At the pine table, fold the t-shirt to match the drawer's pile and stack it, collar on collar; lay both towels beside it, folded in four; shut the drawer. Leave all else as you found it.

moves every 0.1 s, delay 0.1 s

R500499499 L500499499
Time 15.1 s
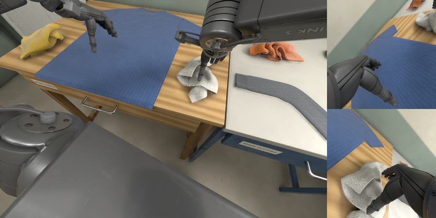C559 R535573330500600500548500588081t513490603i518589604m503590605r489590602l476588586e579503262 L453562349500600500452500412081t513510603i518411604m503411605r489410602l476412586e386529279 E528558

hold
R500498499 L500498499
R501494498e500495501 L501494498e500495501
R501489498e500490501 L501488498e500489501
R501483498e500483501 L501482498e500482500
R500478499e499478501 L500477499e500477500
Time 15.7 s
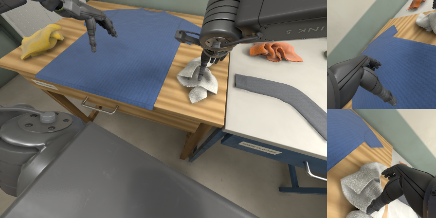C559 R535573329500600500548500588081t513490603i518589604m503590605r489590602l476588586e579503261 L453562349500600500452500412081t513510603i518411604m503411605r489410602l476412586e386529279 E528558

R500472499e499474500 L500472499e500474501
R500467499e500471499 L500467499e500473502
R500465499e500470499 L501465499e500473502
R501467499e500471499 L501467498e500472502
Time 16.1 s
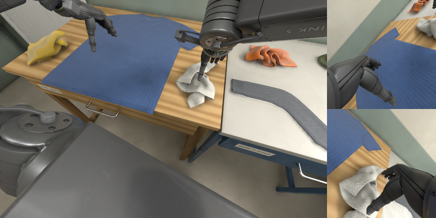C559 R535573329500600500548500588081t513490603i518589604m503590605r489590602l476588586e579503261 L453561349500600500453500412081t513510603i518411604m503411605r489410602l476412586e386529279 E528558

R501470499e500472500 L501470498e500472501
R500471498e500473500 L500471498e500472500
R500473498e500474501 L500473499e500473500
R500472498e499473501 L500472499e500474501
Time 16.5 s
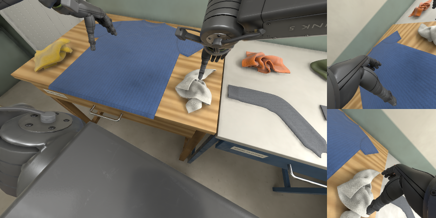C559 R535572330500600500548500588081t513490603i518589604m503590605r489590602l476588586e579503261 L453560349500600500452500412081t513510603i518411604m503411605r489410602l476412586e386529279 E528558

R500471499e499473501 L500471499e500473501
R500472499e499473501 L501471499e500473501
R500473499e499474501 L501473498e500473500
R501475498e500474501 L501474498e500474500
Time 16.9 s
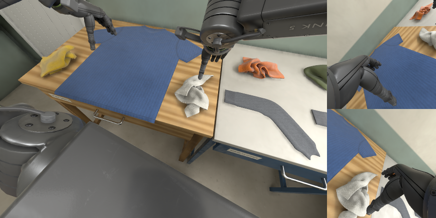C559 R535572329500600500548500588081t513490603i518589604m503590605r489590602l476588586e579503261 L453560349500600500452500412081t513510603i518411604m503411605r489410602l476412586e386529280 E528558

R501473498e500474501 L500473498e500474500
R501472498e500473500 L500472499e500474501
R500472499e499474501 L500473499e500474501
R500473499e499474501 L500473499e500474501
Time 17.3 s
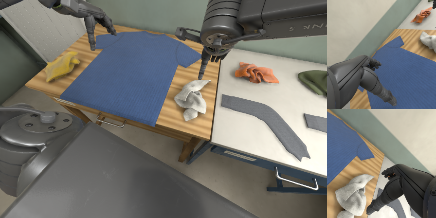C559 R535572329500600500548500588081t513490603i518589604m503590605r489590602l476588586e579503261 L453560349500600500453500412081t513510603i518411604m503411605r489410602l476412586e386529279 E528558

R500473499e499474501 L501473498e500473501
R501474499e500474501 L501473498e500473500
R501473498e500474501 L501472498e500473501
R501472498e500473501 L500471498e500473501
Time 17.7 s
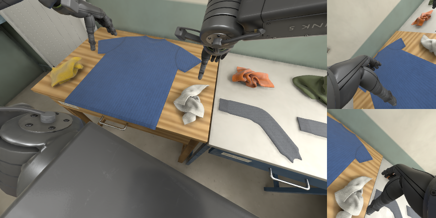C559 R535572329500600500548500588081t513490603i518589604m503590605r489590602l476588586e579503261 L453560349500600500452500412081t513510603i518411604m503411605r489410602l476412586e386529279 E528558

R500471498e499472501 L500470499e500472501
R500471499e499472501 L500471499e500472501
R500473499e499473501 L501474499e500472500
R501478499e499475502 L501478498e500473499
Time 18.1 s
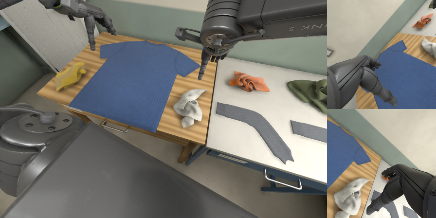C559 R535572329500600500548500588081t513490603i518589604m503590605r489590602l476588586e579503261 L453560349500600500452500412081t513510603i518411604m503411605r489410602l476412586e386529279 E528558

R501484498e499480503 L501483498e500478499
R501490498 L500489498
hold
hold
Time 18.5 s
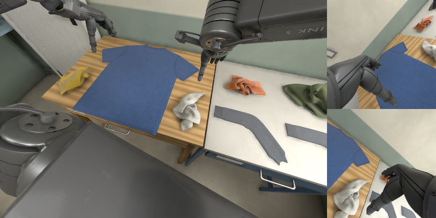C559 R535574329500600500548500588081t513490603i518589604m503590605r489590602l476588586e579503261 L453562349500600500452500412081t513510603i518411604m503411605r489410602l476412586e386529279 E528558

hold
E503499
E519495
E548487
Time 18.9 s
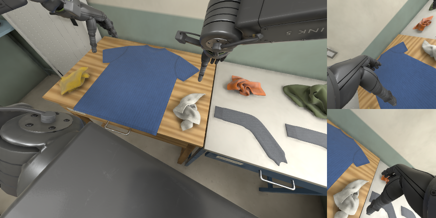C559 R536574329500600500548500588081t513490603i518589604m503590605r489590602l476588586e579503261 L453562350500600500452500412081t513510603i518411604m503411605r489410602l476412586e386529280 E529558

E582478
E611470
E631465
E638463
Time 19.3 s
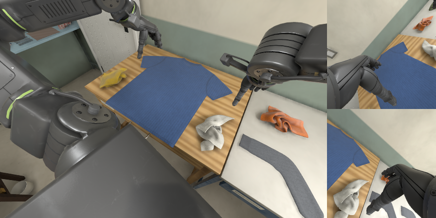C554 R569576309500600500576500565081t513490603i518589604m503590605r489590602l476588586e585505230 L498564357500600500424500435081t513510603i518411604m503411605r489410602l476412586e411531315 E549553

E630465
E609471
E576480
hold
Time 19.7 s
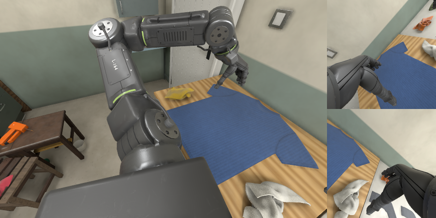C545 R601579261500600500599500516081t513490603i518589604m503590605r489590602l476588586e574509185 L565567338500600500401500483081t513510603i518411604m503411605r489410602l476412586e469534348 E580545

R499499499
hold
hold
hold
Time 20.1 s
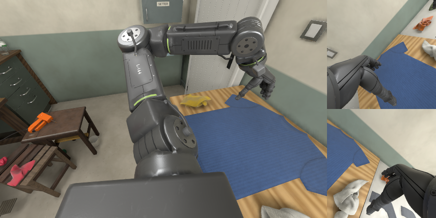C544 R603579251500600500600500507081t513490603i518589604m503590605r489590602l476588586e569509178 L576568331500600500400500493081t513510603i518411604m503411605r489410602l476412586e481535350 E586543

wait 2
E495501
E476504
E446508
E413513
E384518
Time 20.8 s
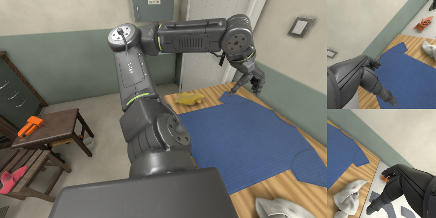C545 R601579260500600500599500516081t513490603i518589604m503590605r489590602l476588586e573509184 L566568338500600500401500484081t513510603i518411604m503411605r489410602l476412586e470534348 E581544

E363522
E352524
L500499498 E352524
E364522
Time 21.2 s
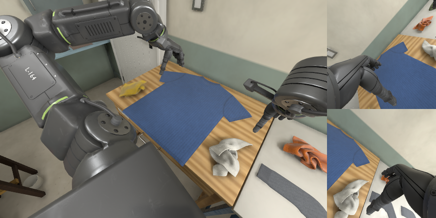C550 R569577308500600500576500565081t513490603i518589604m503590605r489590602l476588586e585507229 L499566356500600500424500435081t513510603i518411604m503411605r489410602l476412586e411532315 E549549

E386518
E417513
E452508
hold
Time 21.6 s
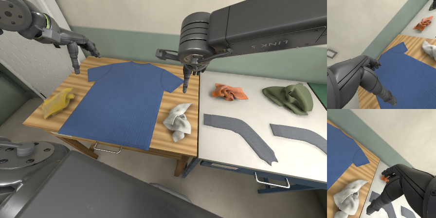C554 R519575333500600500533500594081t513490603i518589604m503590605r489590602l476588586e573505273 L434564339500600500467500405081t513510603i518411604m503411605r489410602l476412586e380531259 E519554

hold
hold
hold
hold
hold
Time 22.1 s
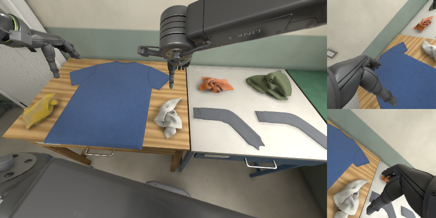C555 R511575334500600500525500597081t513490603i518589604m503590605r489590602l476588586e569505278 L426563333500600500475500403081t513510603i518411604m503411605r489410602l476412586e378530249 E514554

B499500500
B494502502
B485506505
B474510509
B464514513
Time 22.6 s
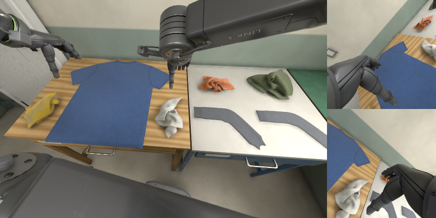C556 R510575333500600499525501597081t513490603i518589604m503590605r489590602l476588586e568505277 L425563333500600499475499403081t513510603i518411604m503411605r489410602l476412586e376530247 E514554

B456517516
B449519517
B444520519
B440521521
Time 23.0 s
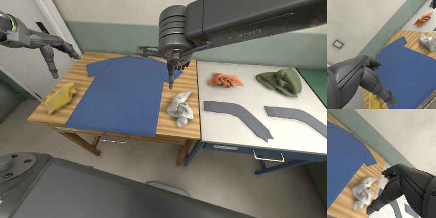C555 R510575333500600500525500597081t513490603i518589604m503590605r489590602l476588586e569504278 L425563333500600500475500403081t513510603i518411604m503411605r489410602l476412586e378530248 E514554

B439522522
B439523521
B440522520
B443521519
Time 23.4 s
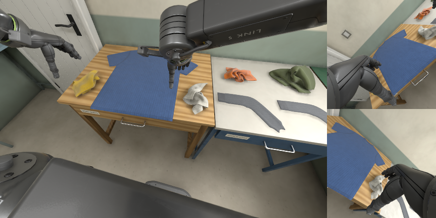C555 R511575334500600500525500597081t513490603i518589604m503590605r489590602l476588586e569505278 L426563333500600500475500403081t513510603i518411604m503411605r489410602l476412586e378530249 E514554

B449519518
B456516516
B464513513
B473510509
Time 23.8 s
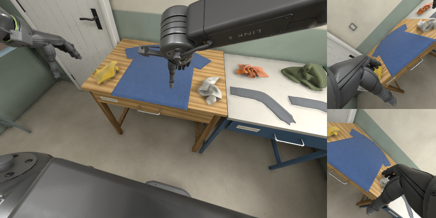C555 R511575334500600500525500597081t513490603i518589604m503590605r489590602l476588586e570505279 L426563334500600500475500403081t513510603i518411604m503411605r489410602l476412586e379530251 E514554

B484506506
B494503502
hold
hold
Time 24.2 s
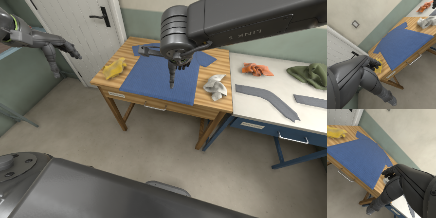C555 R511575334500600500525500597081t513490603i518589604m503590605r489590602l476588586e570505280 L426563334500600500475500403081t513510603i518411604m503411605r489410602l476412586e379530251 E514555

hold
hold
hold
R500501498 L500501497
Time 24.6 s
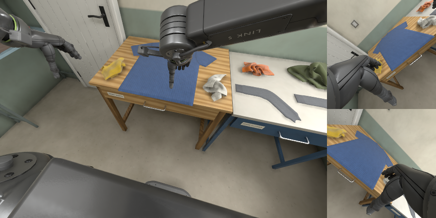C555 R511575334500600500525500597081t513490603i518589604m503590605r489590602l476588586e569505278 L426563333500600500475500403081t513510603i518411604m503411605r489410602l476412586e377530249 E514554

R502507500e500508501 L502507500e500508502
R502515500e500516501 L502515500e500517502
R501524499e499524501 L501523500e500523501
R501530498e499528502 L500530498e500526499
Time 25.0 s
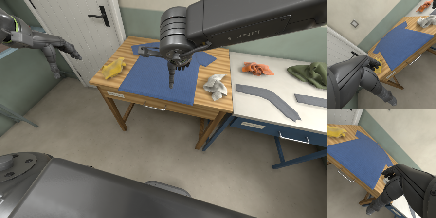C555 R511575334500600500525500597081t513490603i518589604m503590605r489590602l476588586e569505278 L426564334500600500475500403081t513510603i518411604m503411605r489410602l476412586e378530250 E514554

R500530498e499529502 L500530498e500527500
R501529498e499529502 L501529498e500527500
R501527499e499528501 L501526499e500527501
R501527499e499528501 L501527499e500528501
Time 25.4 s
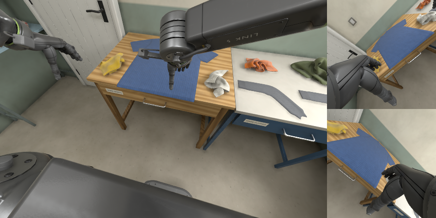C555 R511577334500600500525500597081t513490603i518589604m503590605r489590602l476588586e569506279 L426565334500600500475500403081t513510603i518411604m503411605r489410602l476412586e378530249 E514554

R501526499e499528500 L501526499e500528501
R501527499e499528500 L501527498e500529501
R501526498e499528500 L501526498e500529501
R501523498e500527499 L501522498e500529502
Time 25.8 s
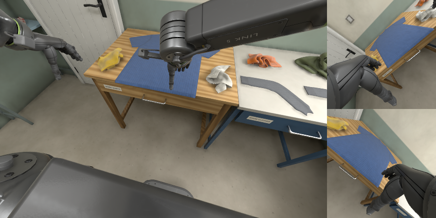C555 R511577334500600500525500597081t513490603i518589604m503590605r489590602l476588586e569505279 L426565334500600500475500403081t513510603i518411604m503411605r489410602l476412586e378530249 E514554

R501515498e500521499 L501515499e500523502
hold
R501502499
hold
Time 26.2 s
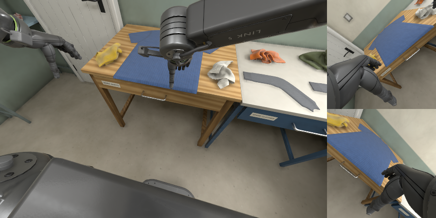C555 R511575334500600500525500597081t513490603i518589604m503590605r489590602l476588586e569505278 L426563334500600500475500403081t513510603i518411604m503411605r489410602l476412586e378530249 E514555

hold
hold
Lt515493502i501494498m500497500
Lt540468497i502483491m500486497r499494498l499499499
Lt550442483i503476485m500477493r498483492l497495497
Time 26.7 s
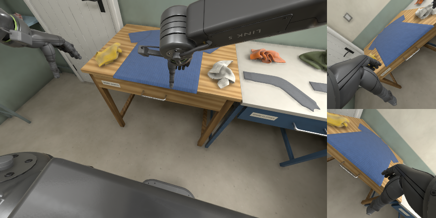C555 R511575334500600500525500597081t513490603i518589604m503590605r489590602l476588586e569505278 L426563334500600500475500403081t516509604i518410604m503410605r489410602l476412586e378530250 E514554

Lt532425466i504474480m500471487r497478488l493490492
Lt500431462m500478487r497477484l492487488
Lt485456474i502492491r498488491l493487487
Lt483479488i500499499m500492492r499491492l496495495
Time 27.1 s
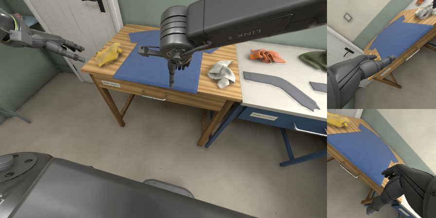C555 R511575334500600500525500597081t513490603i518589604m503590605r489590602l476588586e569505278 L426563334500600500475500403041t566435575i522382585m503379594r487388591l471405580e378530250 E514554

Lt491494498i499506505m500498497r499497496l498498497
Lt498499500i498524512m501514508r500506504l500502502
Lt501502502i498541508m501538513r502528513l502514508
Lt503504503i498542498m501546506r503541508l505530507
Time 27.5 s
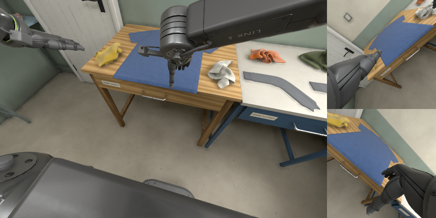C555 R511575334500600500525500597081t513490603i518589604m503590605r489590602l476588586e569505278 L426563334500600500475500403022t550415564i522385588m503374588r485380584l467400575e378530250 E514554

Lt504504502m500536497r502539500l505538499
Lt503503502m500519495r502528493l503526495
Lt502502501i500503498m500508497r501514495
Lm500504498l501504498
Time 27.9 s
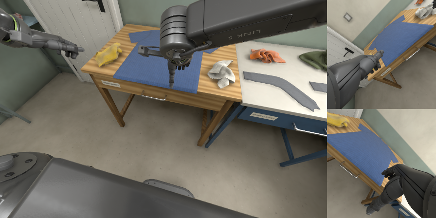C555 R511575334500600500525500597081t513490603i518589604m503590605r489590602l476588586e569505278 L426563334500600500475500403000t553419567i519431589m504425595r488428591l473438580e378530250 E514554

R503499498 L502501499501500500500l501503498
R514499493502500500500 L510513502505500499500
R527499487503500499500 L520527505510500498500
R537499483504500499500 L528538507514500496500
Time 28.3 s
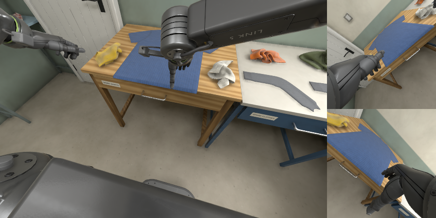C555 R512575334500600500525500597081t513490603i518589604m503590605r489590602l476588586e570505278 L426565334500600501475501403000t554420567i519432588m504429593r489434589l474442577e378530249 E514554

R541499481505500499500 L531542507516500496500
R542500481505500499500 L532544507517501495500
R542500481505500499500e533495476 L532544507517501495500
R542500481504500498500 L533545507516501495500
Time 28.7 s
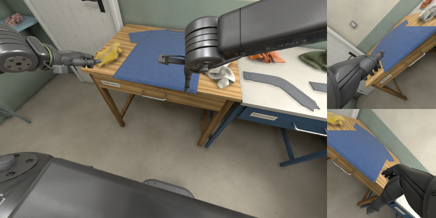C555 R524575329501600506525494597081t513490603i518589604m503590605r489590602l476588586e581503272 L435578338504598518476518405000t554420567i519432588m504429593r489434589l474443577e377533252 E514554

R543499481504501498500 L533544507516501496500
R543499480504501498500 L533544507517501496500
R543499481505501499500 L533543508517501496500
R542500480505500499500 L533543508517501495500
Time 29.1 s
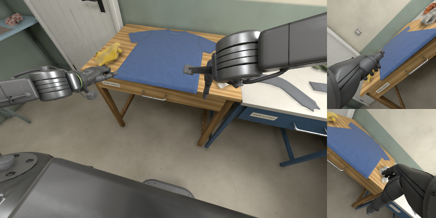C555 R538575323503599511526489596081t513490603i518589604m503590605r489590602l476588586e593502263 L445593341509593535477536410000t554420567i519432588m504429593r489434589l474443577e376543261 E514554

R542500481505500499500 L532543509517501495500
R542500481505500498500e535512464 L532544508517501496500
R542500481505500498500 L532544508518500496500
R542500480504500498500e539527461 L532544508518500496500
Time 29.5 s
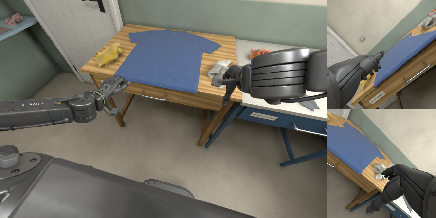C555 R552575317504598517525483595081t513490603i518589604m503590605r489590602l476588586e605506252 L456608345514585551478553418000t554420567i519432588m504429593r489434589l474443577e379558274 E514554

R540499482504501499500e538533462 L532544508517500496500
R530500488 L532545508517500496500
L530543508516500496500
R506500498500500499500 L521531505512501497500
